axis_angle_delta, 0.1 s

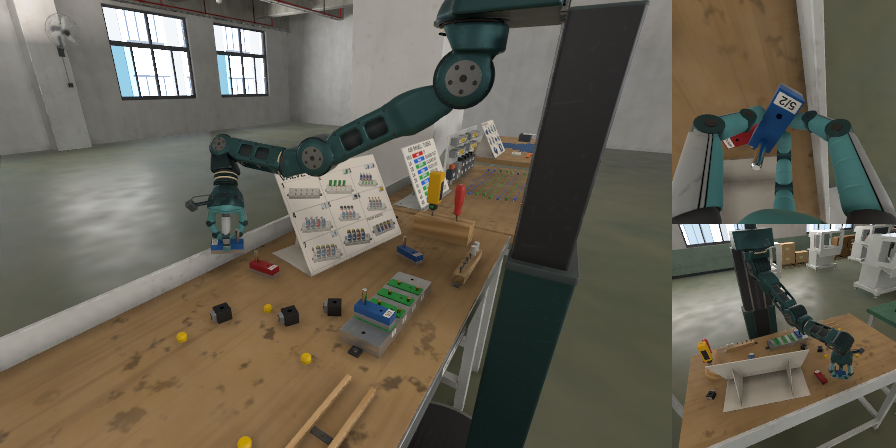R 604 181 100, 11 2 -99, 72 -69 7, 27, tips 0 -34 153, 13 8 151, -14 8 151. Base. Camera -92 733 493, 49 -78 -38, -85 -53 1

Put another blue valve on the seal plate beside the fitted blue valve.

position: 0.0 0.0 2.0; rotation: 0.22 0.96 0.20 0.1; gripper: 1.2; thumb: 0.0 1.3 -0.4; index: -0.2 -0.8 -0.3; middle: 0.1 -0.8 -0.2
base: 0.0 0.0 0.0
